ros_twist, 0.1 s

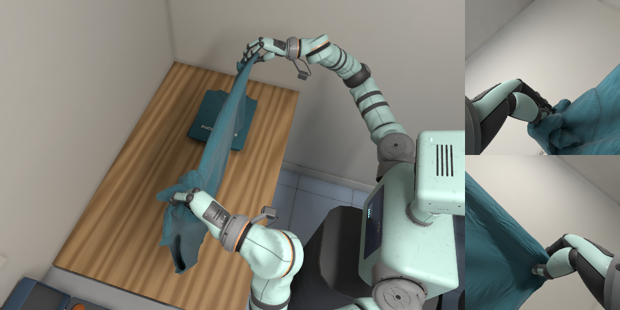R 557 -277 1442, 74 19 -65, 62 17 76, 0, tips 13 29 105, 18 41 105, 4 42 107. L 556 233 1506, 76 -16 -64, -62 14 -77, 0, tips 13 -33 105, 18 -42 105, 4 -43 106. Base. Camera 412 463 2061, 12 -54 -83, -96 -29 5

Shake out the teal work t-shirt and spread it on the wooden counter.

right_twist: {linear: {x: 0.231, y: 0.000, z: -0.082}, angular: {x: 0.23, y: -0.63, z: 0.00}}
right_gripper: {position: 0.000}
right_thumb: {thumb_x: 0.000, thumb_y: 0.000, thumb_z: 0.000}
right_index: {index_x: 0.000, index_y: 0.000, index_z: 0.000}
right_middle: {middle_x: 0.000, middle_y: 0.000, middle_z: 0.000}
left_twist: {linear: {x: 0.232, y: 0.006, z: -0.082}, angular: {x: -0.21, y: -0.60, z: 0.00}}
left_gripper: {position: 0.000}
left_thumb: {thumb_x: 0.000, thumb_y: 0.000, thumb_z: 0.000}
left_index: {index_x: 0.000, index_y: 0.000, index_z: 0.000}
left_middle: {middle_x: 0.000, middle_y: 0.000, middle_z: 0.000}
cmd_vel: {linear: {x: 0.000, y: 0.000}, angular: {z: 0.00}}
